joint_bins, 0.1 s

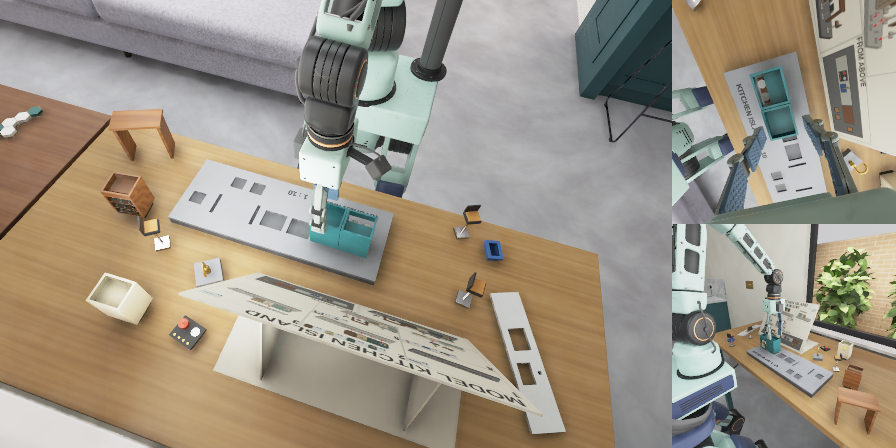R joints -26 10 -24 123 6 48 -92, 398 21 135, -1 0 -100, 100 -1 -1, 66. Torso joints 340. Base. Camera 760 115 679, -52 -10 -85, -29 96 6

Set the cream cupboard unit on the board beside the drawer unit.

137 134 126 117 131 133 117 121 128 128 128 128
